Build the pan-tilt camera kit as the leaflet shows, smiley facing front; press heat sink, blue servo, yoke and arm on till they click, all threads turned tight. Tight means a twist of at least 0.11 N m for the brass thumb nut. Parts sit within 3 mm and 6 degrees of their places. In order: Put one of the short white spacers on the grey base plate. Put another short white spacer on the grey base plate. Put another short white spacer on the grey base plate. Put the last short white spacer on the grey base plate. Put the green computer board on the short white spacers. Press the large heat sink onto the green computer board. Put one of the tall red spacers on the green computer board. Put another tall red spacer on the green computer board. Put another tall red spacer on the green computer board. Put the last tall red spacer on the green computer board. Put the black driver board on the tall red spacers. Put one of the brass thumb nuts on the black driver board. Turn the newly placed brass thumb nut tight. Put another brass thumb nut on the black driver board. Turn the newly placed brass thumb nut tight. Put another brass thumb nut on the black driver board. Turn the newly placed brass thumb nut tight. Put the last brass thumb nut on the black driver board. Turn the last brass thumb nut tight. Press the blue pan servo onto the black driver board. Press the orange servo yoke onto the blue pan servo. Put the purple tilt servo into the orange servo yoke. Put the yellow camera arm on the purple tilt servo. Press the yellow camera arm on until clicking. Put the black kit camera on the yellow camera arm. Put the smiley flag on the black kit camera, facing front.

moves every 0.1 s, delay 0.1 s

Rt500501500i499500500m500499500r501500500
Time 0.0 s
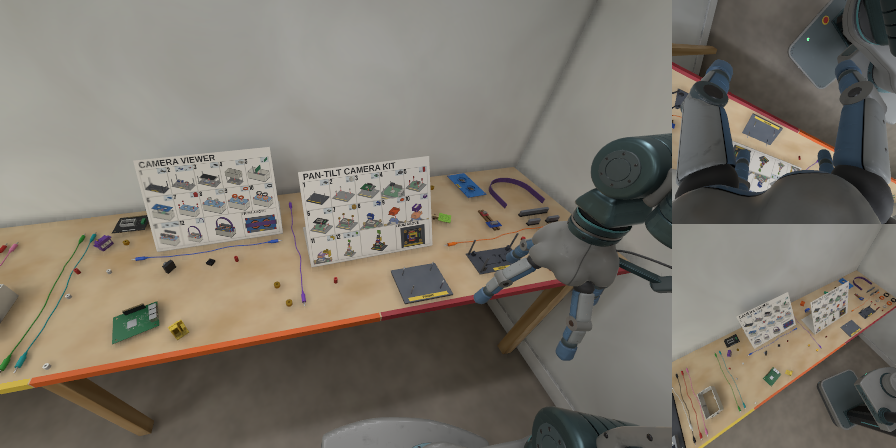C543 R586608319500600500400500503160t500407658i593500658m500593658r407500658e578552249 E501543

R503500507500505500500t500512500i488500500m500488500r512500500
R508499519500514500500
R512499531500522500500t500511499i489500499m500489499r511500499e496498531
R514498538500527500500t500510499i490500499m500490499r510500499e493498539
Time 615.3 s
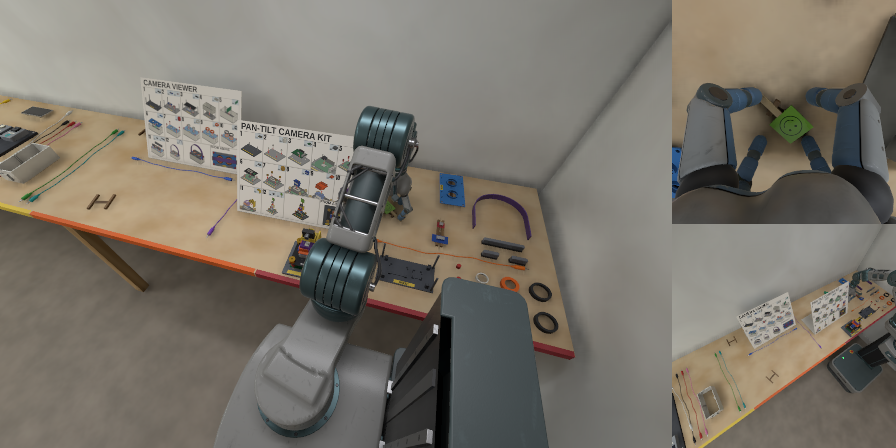C551 R546682418502600498441503580083t500449657i551500657m500551657r450500658e522577364 E426550

hold
hold
hold
hold
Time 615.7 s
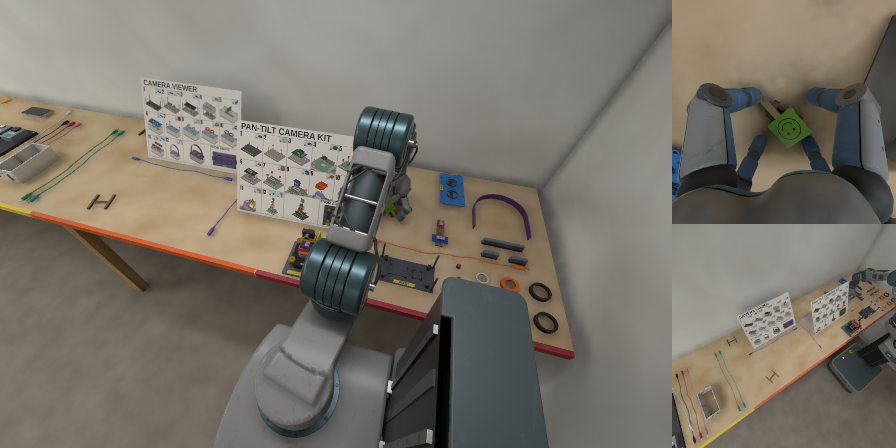C551 R546682418502600498441503580083t500449657i551500657m500551657r450500658e522577364 E426550

Rm500491500
Rm500494502
Rm500494502
Rm500494502
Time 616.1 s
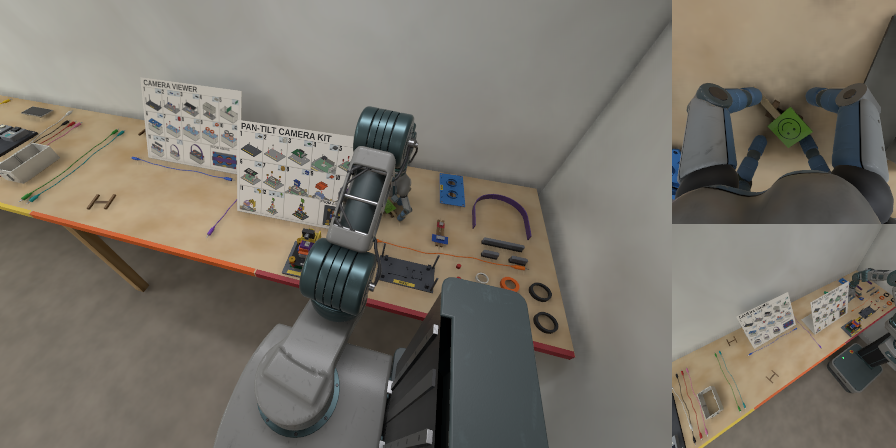C551 R546682418502600498441503580077t500449657i551500657m500545658r450500658e522577364 E426550

Rm500492501
Rm500493501
Rm500493501
Rm500492500
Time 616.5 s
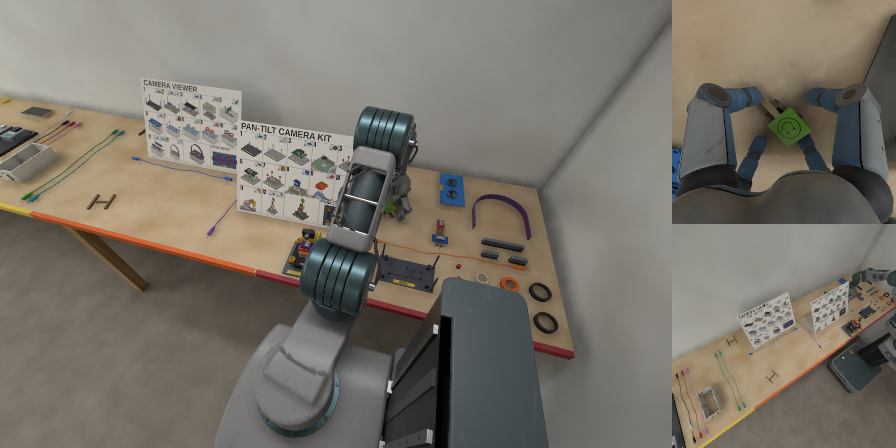C551 R546682418502600498441503580071t500449657i551500657m500538660r450500658e522576364 E426550

R501501499500500500500m500492500
hold
hold
hold
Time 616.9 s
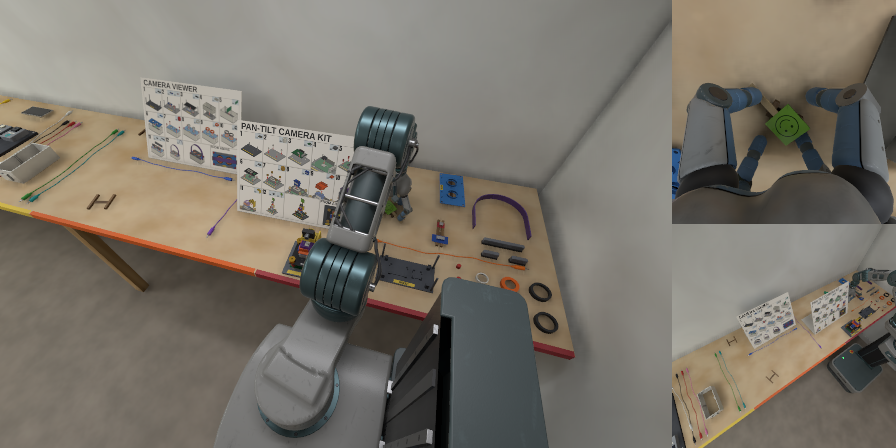C551 R546682418502600498441502580064t500449657i551500657m500532660r450500658e522576364 E426550

hold
R500499499503500503500
R501497498507500506500m500499500
R502496497509500507500m500497499
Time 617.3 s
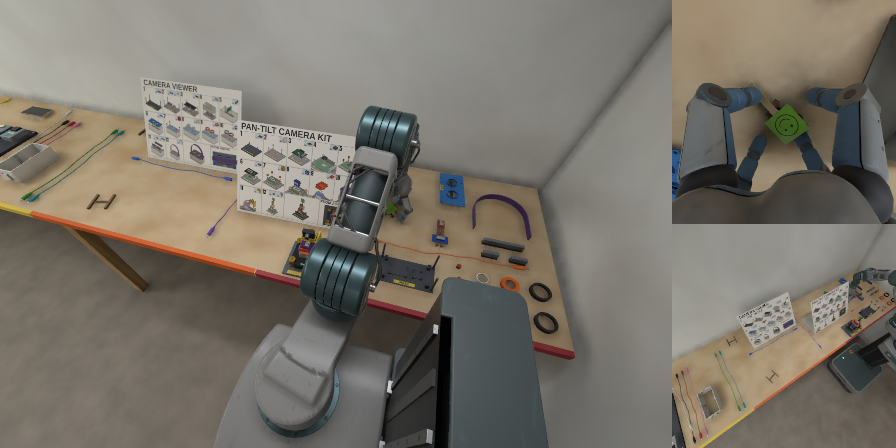C551 R547681418499600501441499580064t500448657i551500657m500532660r450500658e523576363 E426550

R503496496510500508500m500495499
R504496495511500508500m500494499
R505496493511500508500
R506496492511500508500m500496500
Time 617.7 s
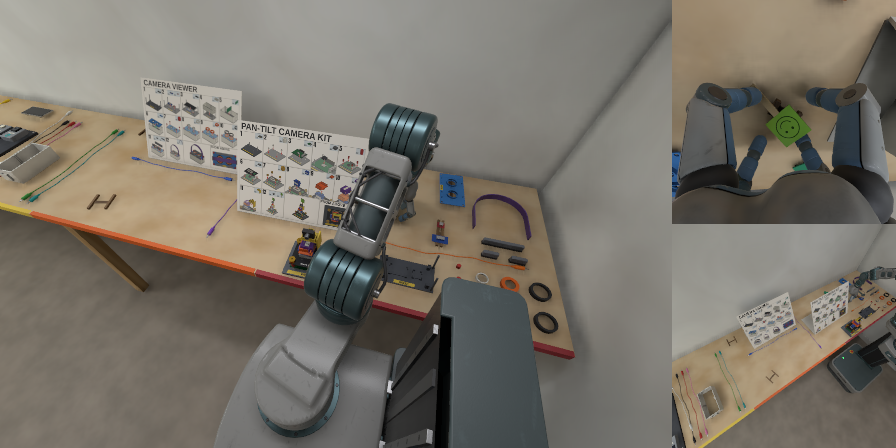C550 R548679416489598516442480579060t500449657i551500657m500528660r450500658e530571355 E426550

R507496491510500508500m500495500
R508495490509500508500m500495499
R509495489509500507500m500496499
R508495489508500506500
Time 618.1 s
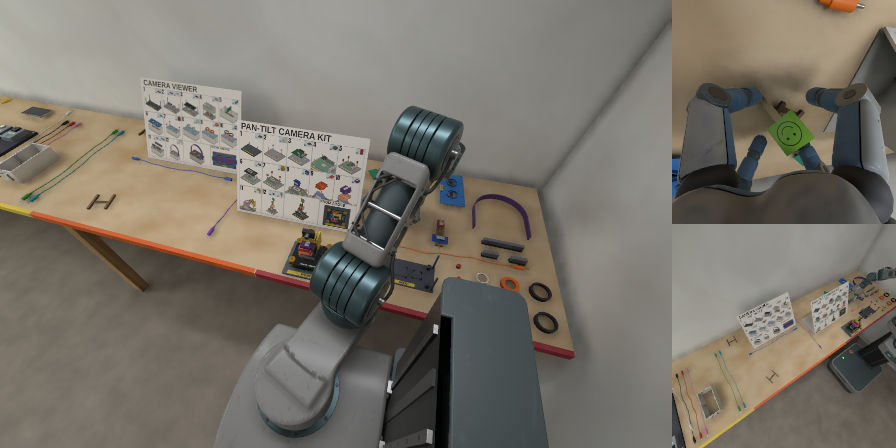C551 R550677413480594527444466576056t500449657i551500657m500524659r450500658e536569349 E426550

R507495490507500506500m500499500
R507495491506500505500
R506496493505500504500
R503497496503500502500
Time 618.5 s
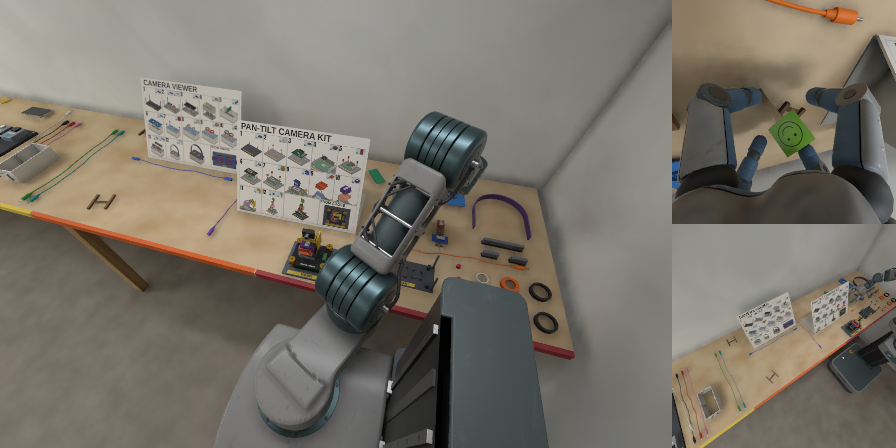C551 R553675409473589537447454571055t500449657i551500657m500522659r450500658e543569342 E426550

hold
hold
hold
hold
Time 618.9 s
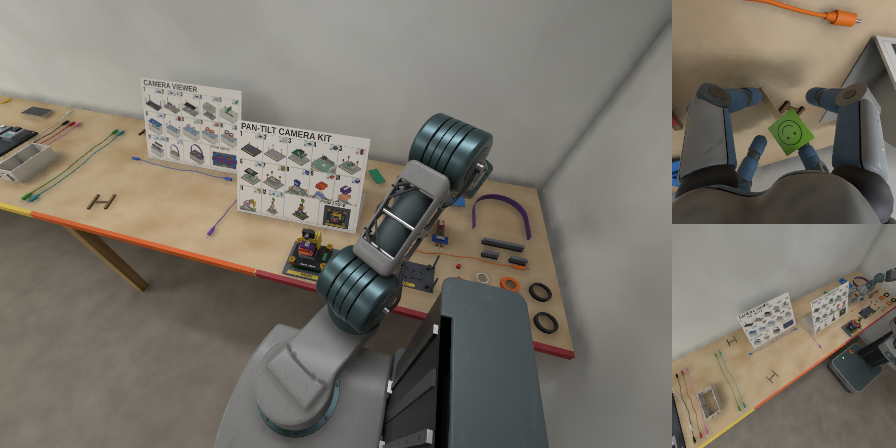C551 R554674408472588538448453571055t500449657i551500657m500522659r450500658e543568342 E426550

Rt500511500m500494500
Rt500508504m500492499
Rt500508504m500491498
Rt500508504m500490497
Rt500510502m500490496
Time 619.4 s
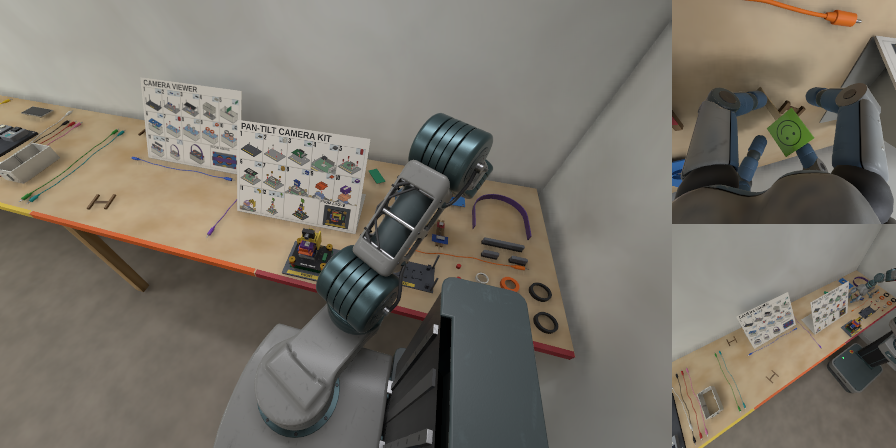C551 R554674408472588538448453571038t500458661i551500657m500515658r450500658e543568342 E426550

Rt500513500m500492497
Rt500516498
Rt500517497
Rt500516496
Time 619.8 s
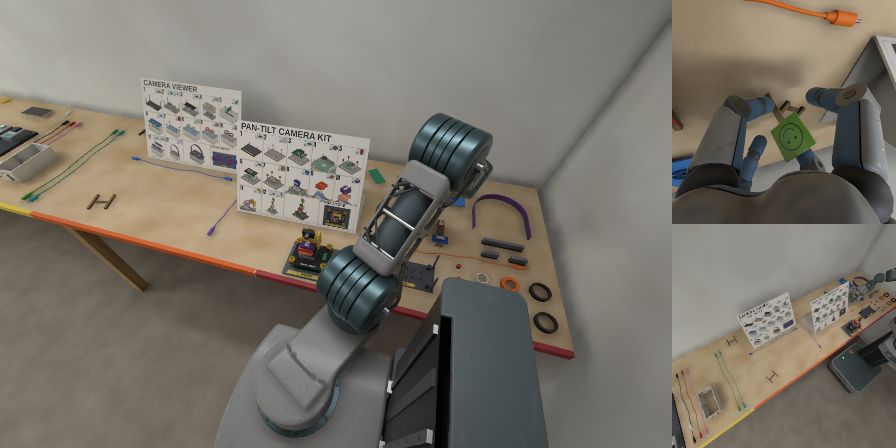C551 R554674408472588538448453571016t500471662i551500657m500506655r450500658e543568342 E426550

Rt500516495
hold
Rt500511496
Rt500514495m500498499
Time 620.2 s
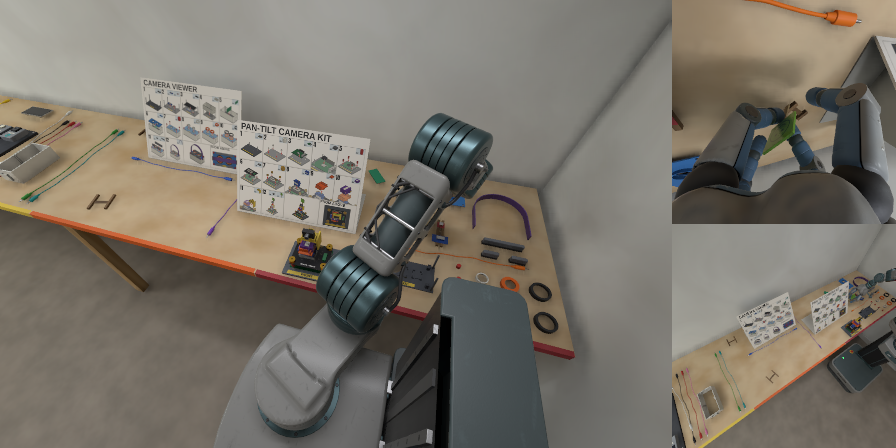C551 R554674408472588538448453571000t500489657i551500657m500507656r450500658e543568342 E426550

Rt500516493m500495497
Rt500517491m500491495
Rt500516489m500488493
Rt500512490
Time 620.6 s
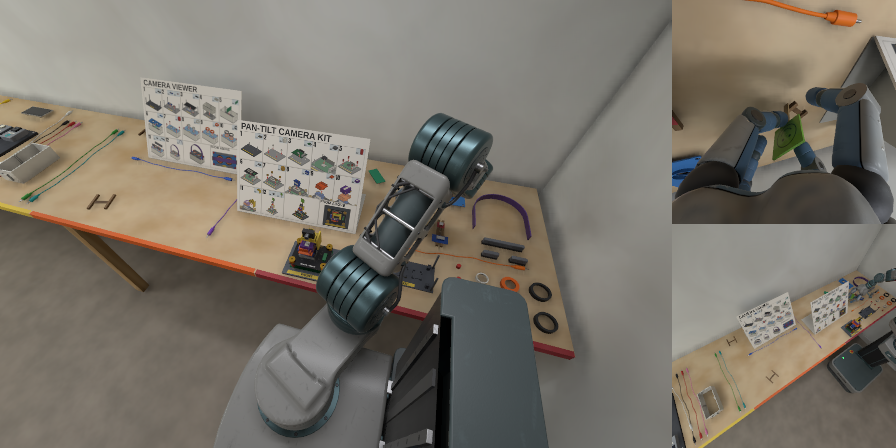C551 R554674408472588538448453571000t500495656i551500657m500512658r450500658e543568342 E426550

hold
hold
hold
R500488499
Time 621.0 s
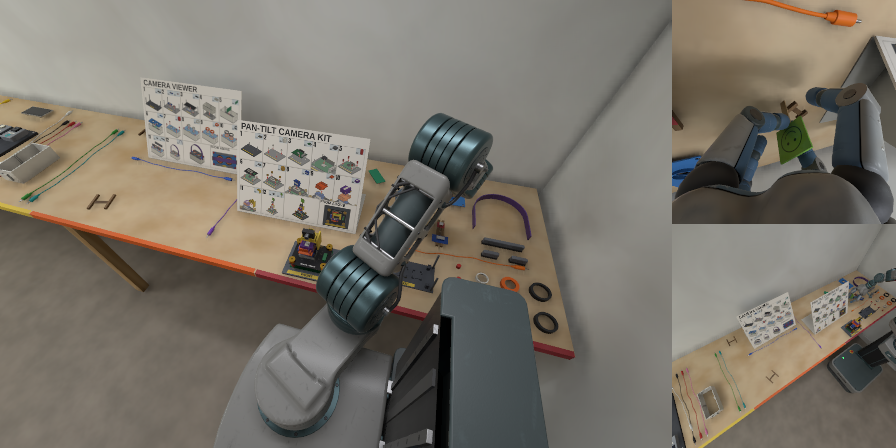C551 R554674408472588538448453571000t500497653i551500657m500513658r450500658e543568342 E426550

R499475499
R497463498
R495456497499502500500e486481482
R491451495496506500500
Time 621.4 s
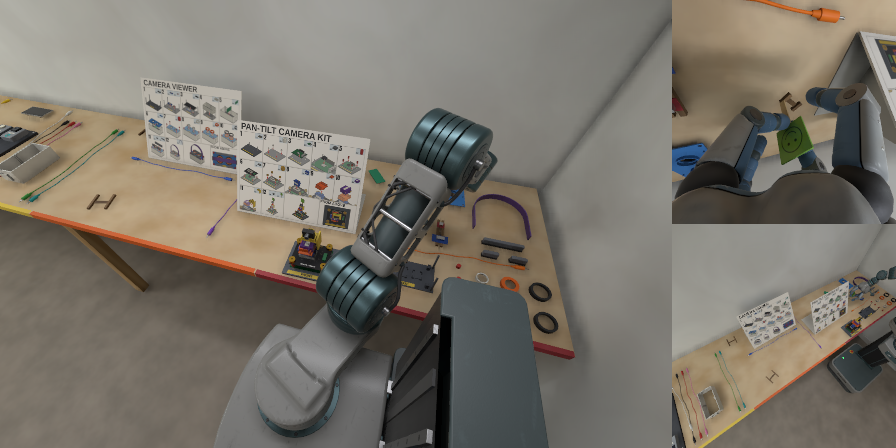C551 R553663408473588538448453571000t500497653i551500657m500513658r450500658e539562336 E426550

R486450492493511500500
R476454489492513499500
R469461485492514499500
R463471480492515499500
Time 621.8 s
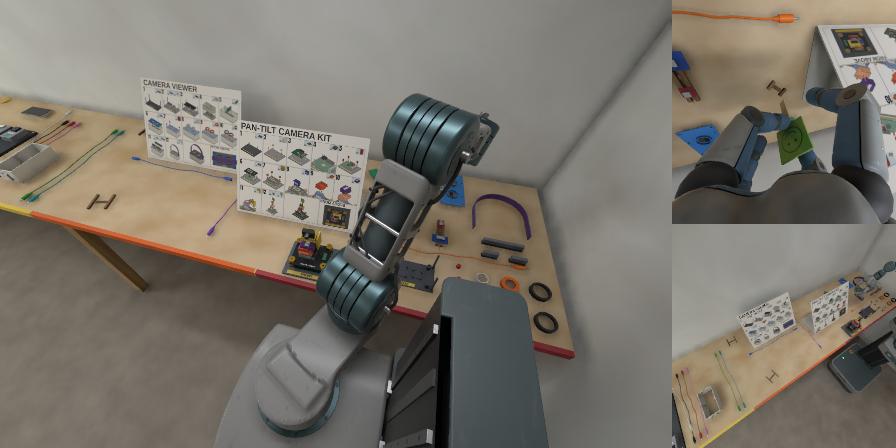C551 R547645405478591535458459581000t500497653i551500657m500513658r450500658e528554329 E426550

R457481477492515498500
R453490475492514498500
R452496474492514498500
R452499474493514498500
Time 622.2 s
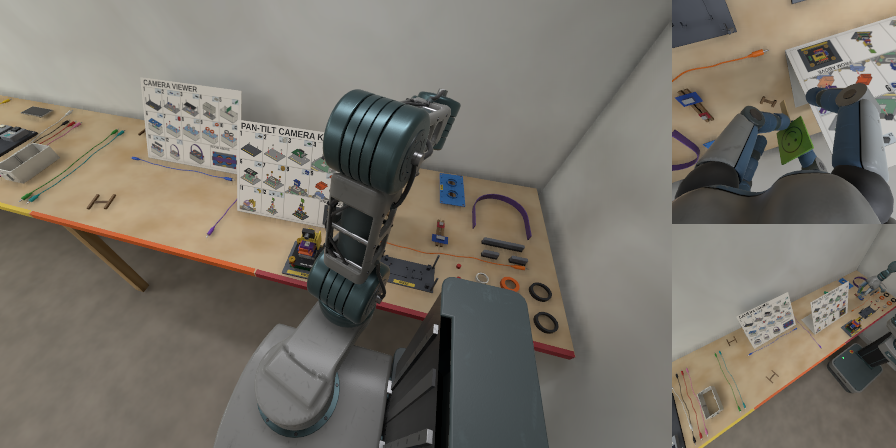C551 R531636395488595529476469592000t500498653i551500657m500513658r450500658e509548318 E426550

R451500475493515497500
R452500474493515497500
R452500474494515497500e475506471
R453500474494515496500
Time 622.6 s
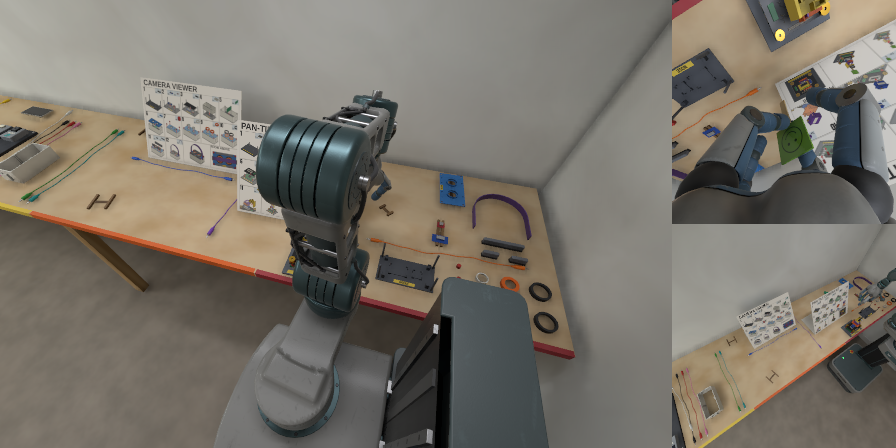C551 R509636383498598521498479598000t500498653i551500657m500513658r450500658e490549302 E426550

R455500475495514496500
R459500479496512497500
R465500481496511497500
R472500485497509497500
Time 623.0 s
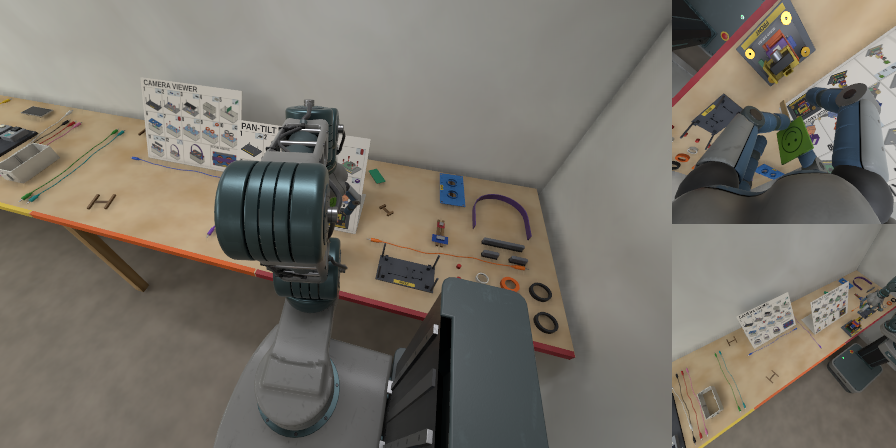C551 R493636374505599516515484598000t500498653i551500657m500513658r450500658e485552295 E426550

R478500489498507498500
R488500494
R496500498499501500500
R500500500
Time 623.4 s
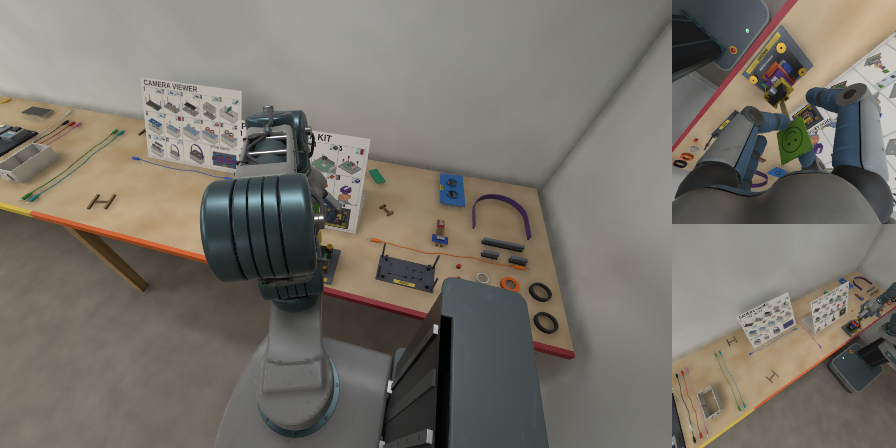C551 R483636369510599512524486596000t500498653i551500657m500513658r450500658e482553292 E426550

hold
hold
hold
hold
R500501500501500500500
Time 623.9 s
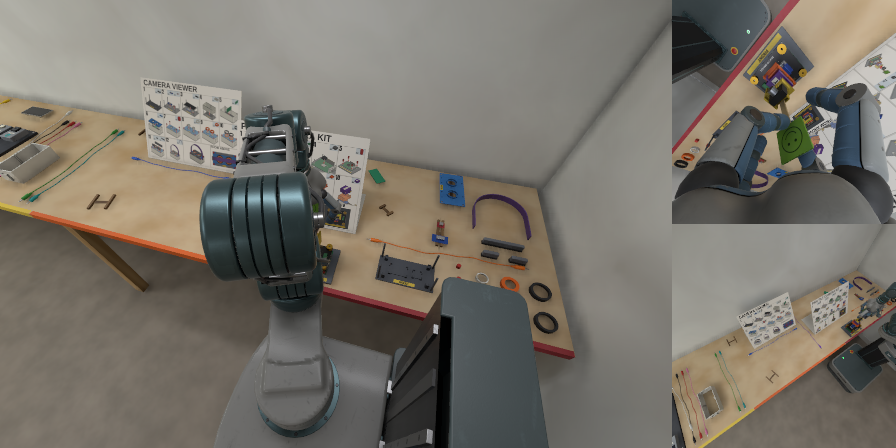C551 R483636369510599511524487596000t500498653i551500657m500513658r450500658e482553293 E426550

R500501499503500499500
R499502500504500499500e489504490
R498502501505499499500e465502490
R498502499505500499500e446501491
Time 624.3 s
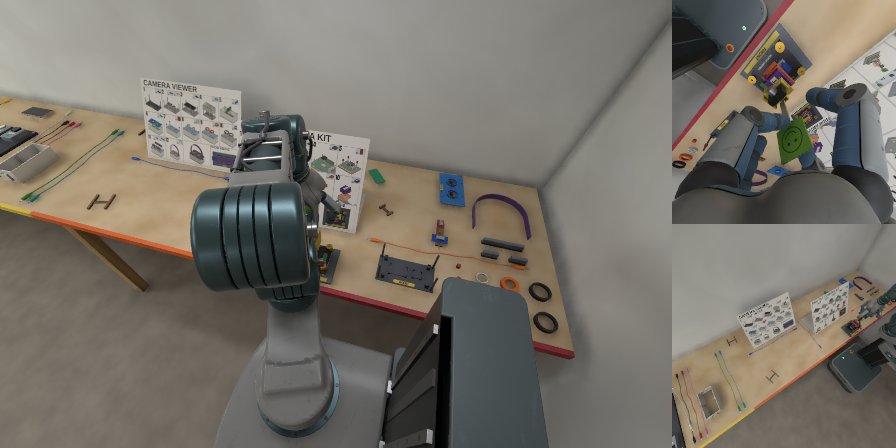C551 R483637370510598516524482595000t500498653i551500657m500513658r450500658e480554291 E426550

R498502497505500498500e442499494
R500502497505500498500e445498497
R501502498505500498500e455497499
R501502498506500498500e465497499
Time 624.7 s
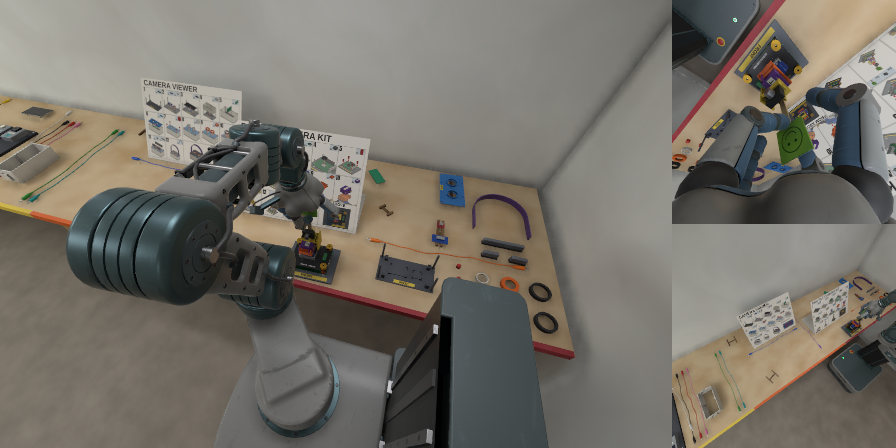C551 R483638369513596524522474594000t500498653i551500657m500513658r450500658e454553288 E426550

R500502498506501499500e472497498
R500502498505501499500e476497499
R500502499504500499500
R500501499502500499500
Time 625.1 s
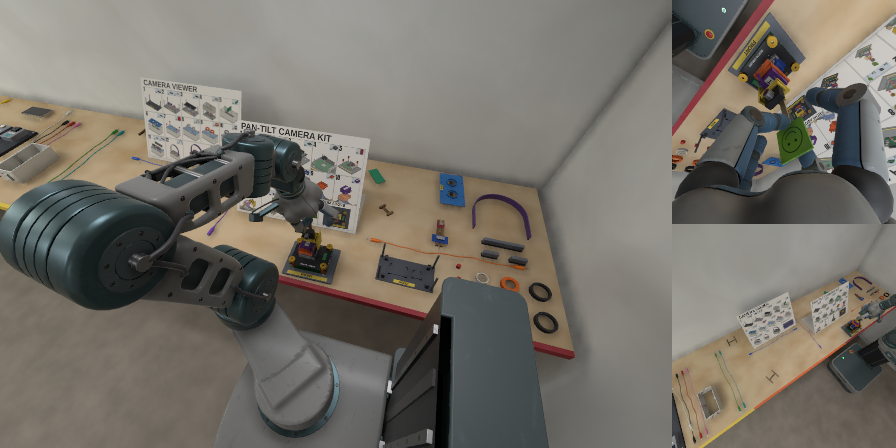C551 R483638369514594531522467592000t500498653i551500657m500513658r450500658e445552287 E426550

R502501500e498498501
R501503500e498496504
R500504500e499497504
R500504500e499498503
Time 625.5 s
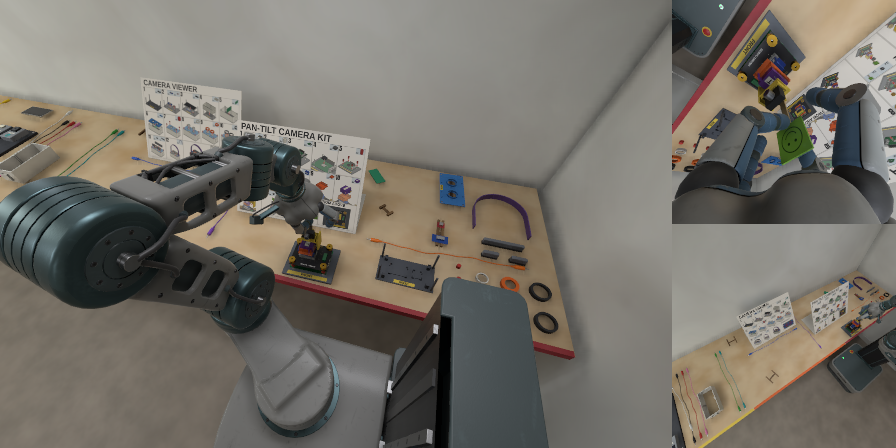C551 R483640369515594531522466592000t500498653i551500657m500513658r450500658e444552288 E426550

R500505500e499498503
R500505500e499498503
R500504500e500498503
R500504500e500498503
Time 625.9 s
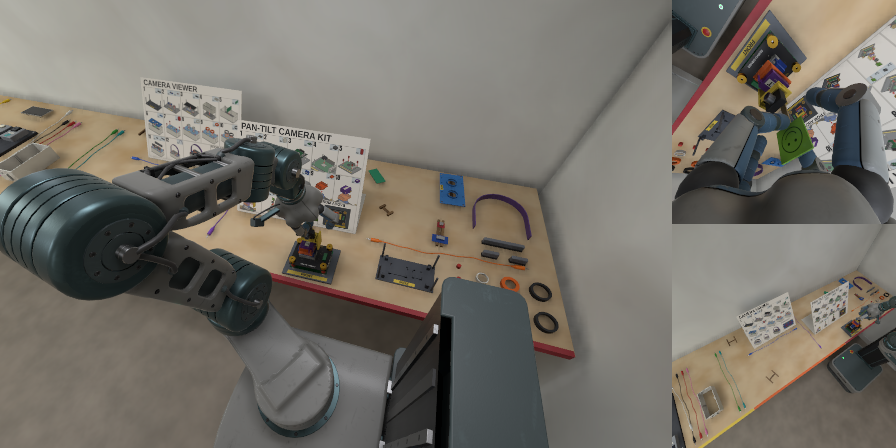C551 R483641369515594531522466592000t500498653i551500657m500513658r450500658e444551290 E426550

R500503500e500498502
hold
hold
hold
hold
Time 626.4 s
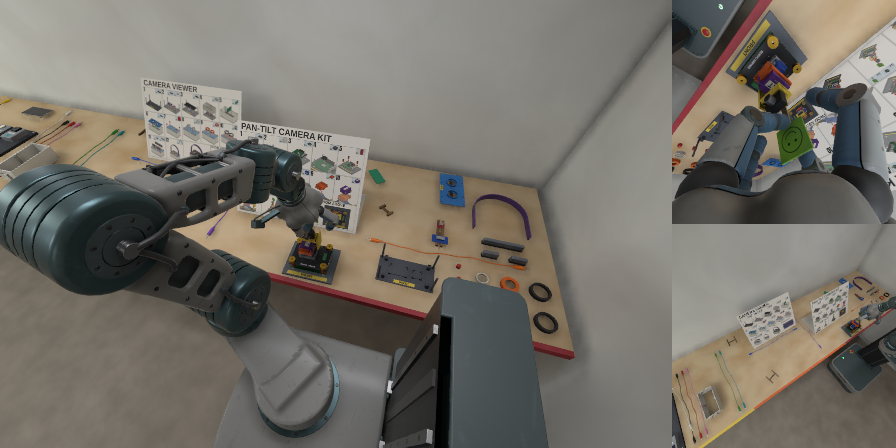C551 R483642369515594531522466592000t500498653i551500657m500513658r450500658e444550290 E426550

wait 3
Rt500484507m500506500
Rt500480508
Rt500478509
Rt500488504m500506500
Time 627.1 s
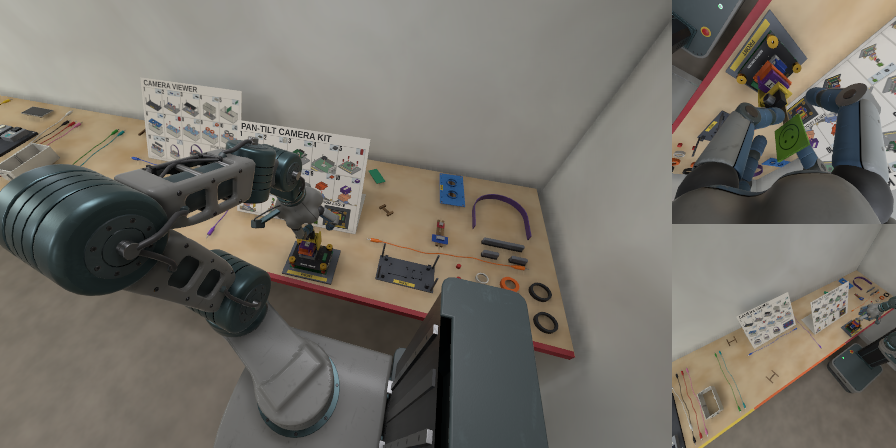C551 R483642369515594531522466591014t500485658i551500657m500518658r450500658e444551290 E426550

Rt500491503m500507500
R499503498t500495502
Rt500498501
Rt500500501
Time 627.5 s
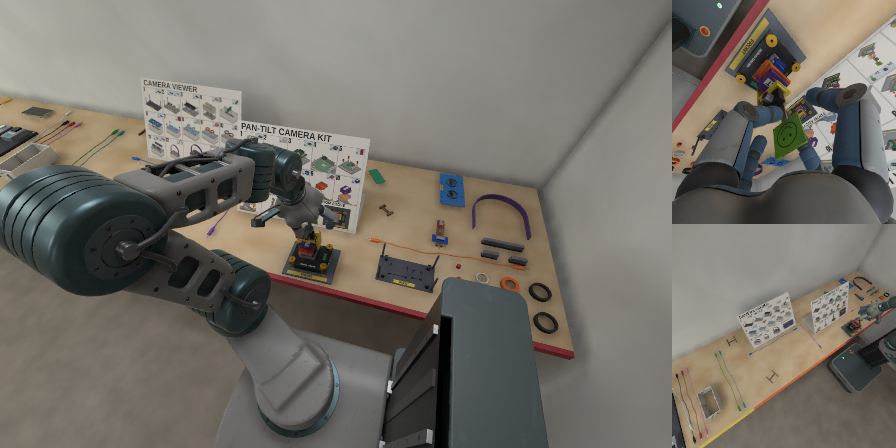C551 R483642369515594531522466591020t500486658i551500657m500524658r450500658e443551290 E426550

Rt500502501
Rt500502500
hold
hold
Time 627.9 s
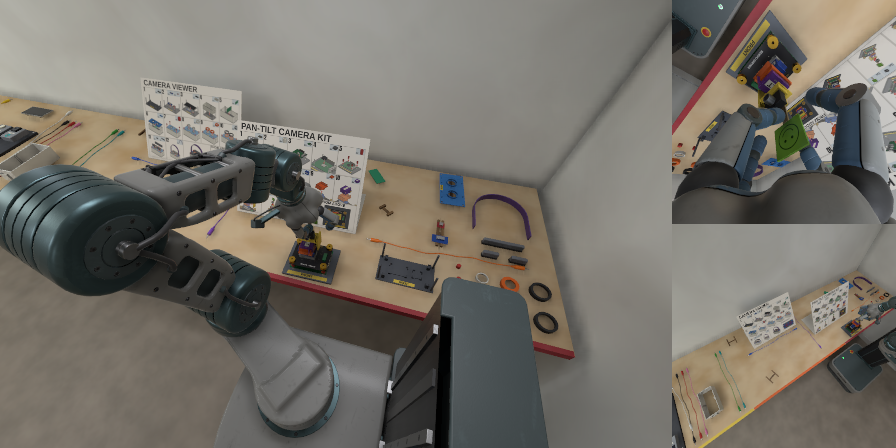C551 R483642369515594531522466591017t500489658i551500657m500525658r450500658e444550290 E426550

Rt500498499
Rt500497499
R500495501t500496500
R500490502t500496501
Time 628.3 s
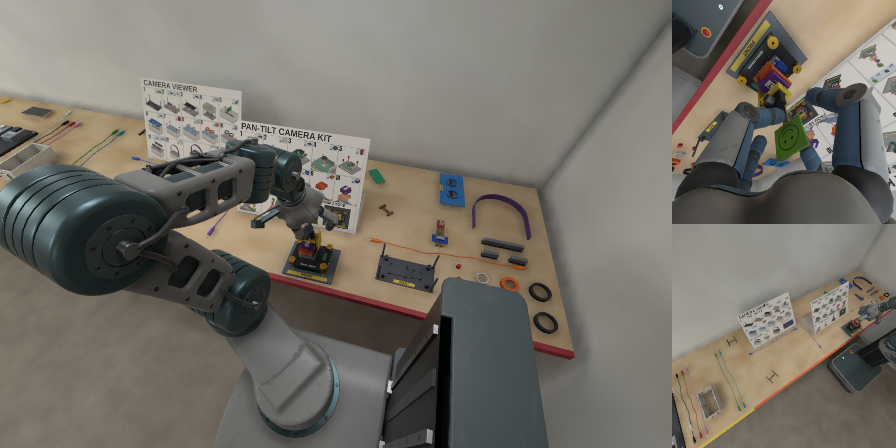C551 R483642369515594531522466592018t500488657i551500657m500525658r450500658e444550290 E426550

R501486503t500499501
R501486503t500502500m500501500e496498500
R501486503t500503500e495497501
R500487502
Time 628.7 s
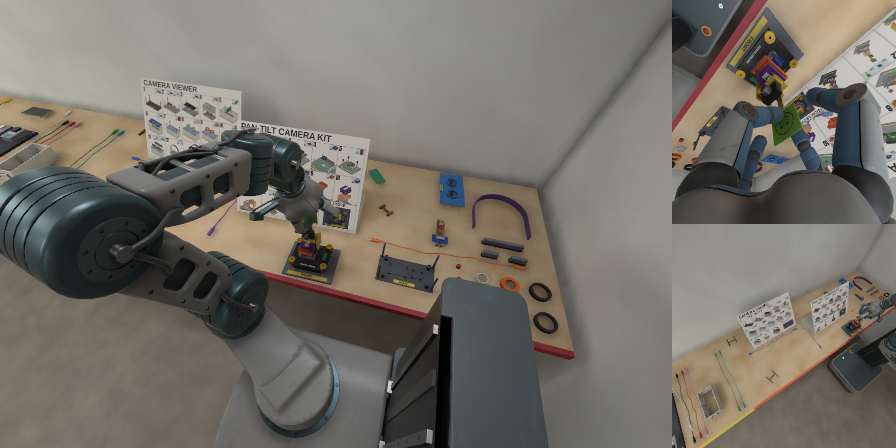C551 R483636370515594531522466592020t500487657i551500657m500525658r450500658e442550290 E426550

R501487503
R501487503t500501500
R500491502
hold
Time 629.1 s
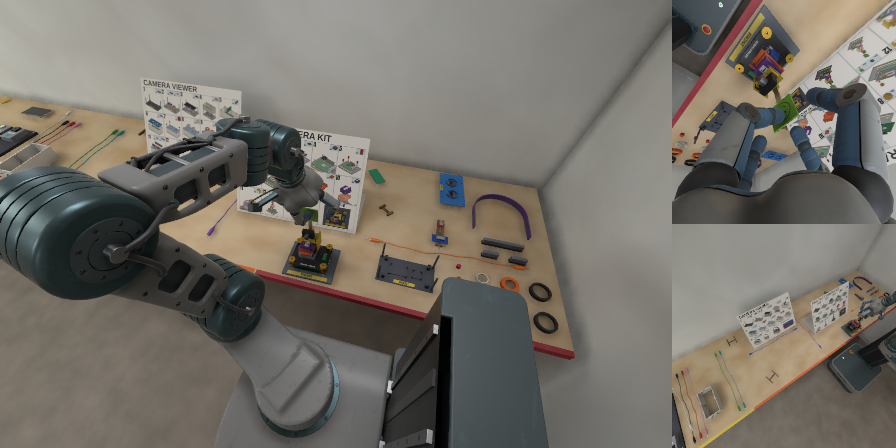C551 R483631371515594531522466592019t500488658i551500657m500526658r450500658e442550289 E426550

R500499500
R500499499
R500499498
R500499498
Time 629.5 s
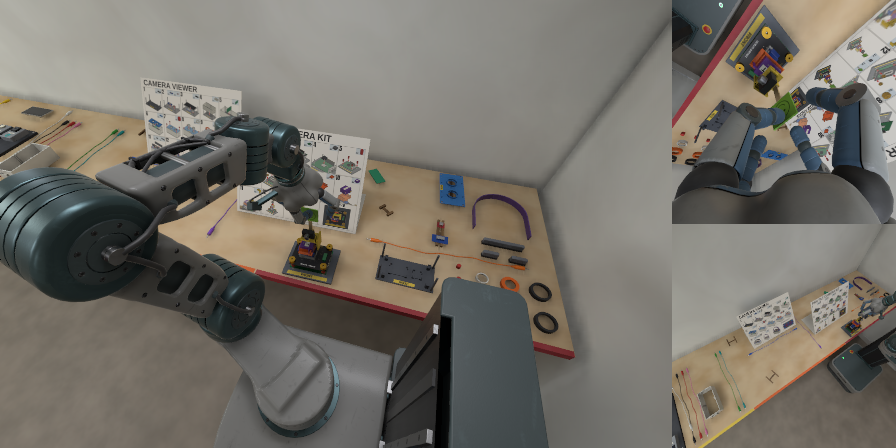C551 R483630370515594531522466592018t500488658i551500657m500526658r450500658e441550289 E426550

hold
R500498499
R500491499
R500483499
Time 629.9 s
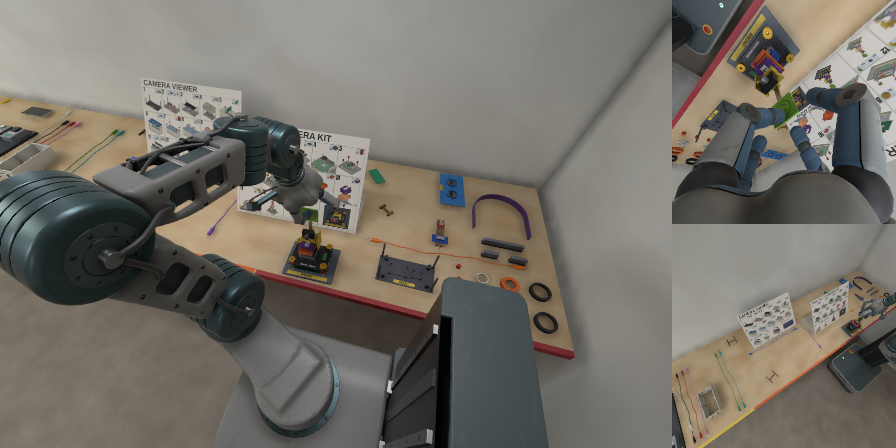C551 R483629370515594531522466592018t500488658i551500657m500526658r450500658e441551288 E426550

R500477499
R500475500
R500482500
hold
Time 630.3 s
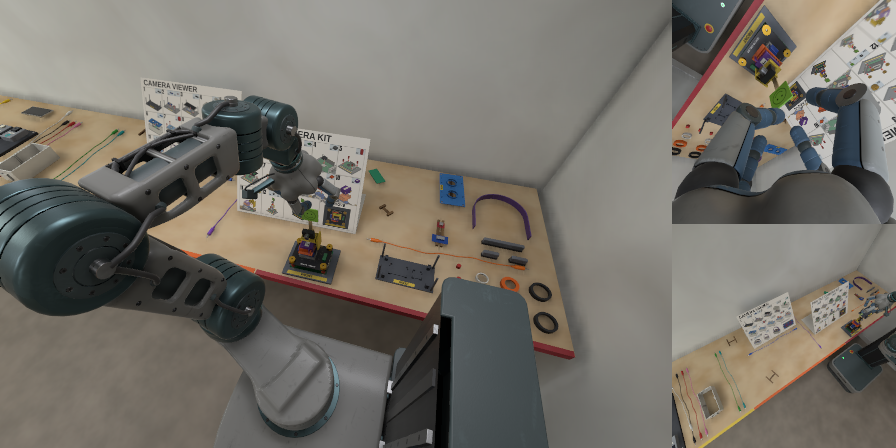C551 R483620370515594531522466591018t500488658i551500657m500526658r450500658e440551286 E426550

hold
hold
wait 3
R497495492t500478500i487500500m500512500r513500500
R495491483t500465500i499500500m500524500r501500500
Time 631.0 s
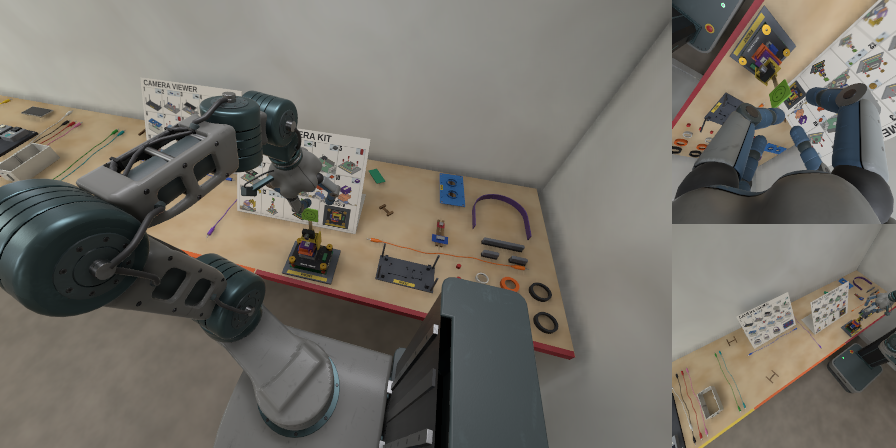C551 R483620369515594531522466592019t500488658i551500657m500526658r450500658e439552285 E426550

R492489472t500460500i511500500m500532500r489500500
R490489465t500471499i515500500m500524499
R489491461e461517481
R488493459e453514494
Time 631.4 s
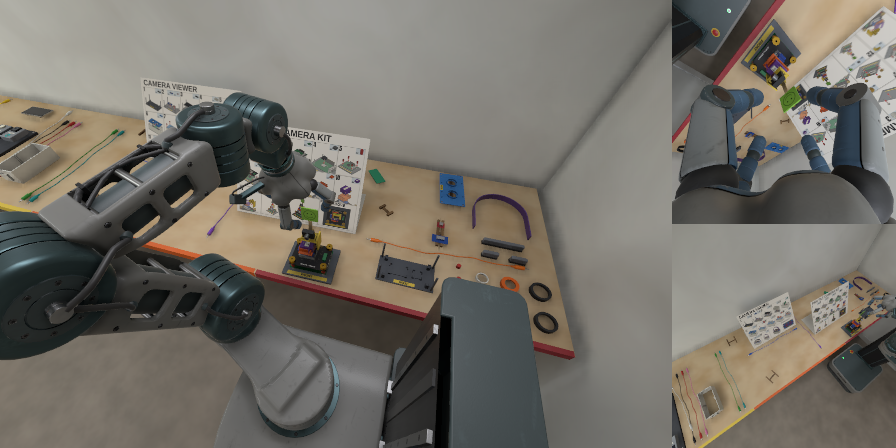C551 R479615357515594532522466591093t500445658i557500658m500556658r443500658e427558276 E426550

R489494462t500498500
R491495468
R494496474
R496497480
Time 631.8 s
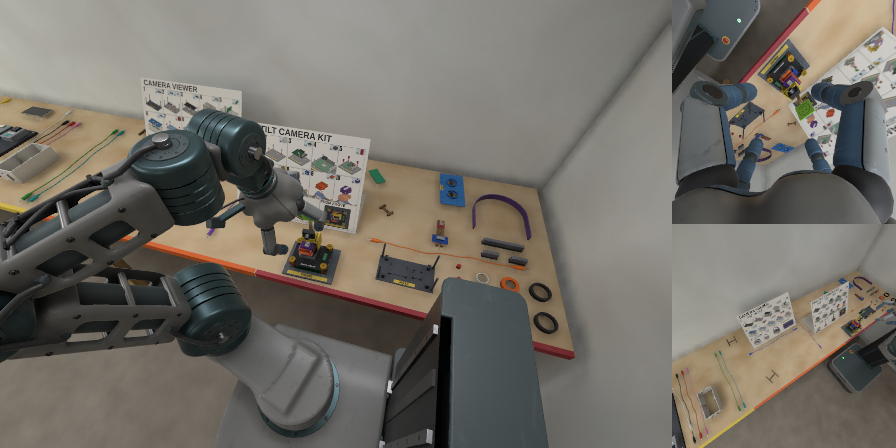C551 R475613343515594532522466591099t500441657i559500657m500559657r441500658e414559274 E426550

R498498489
hold
hold
hold
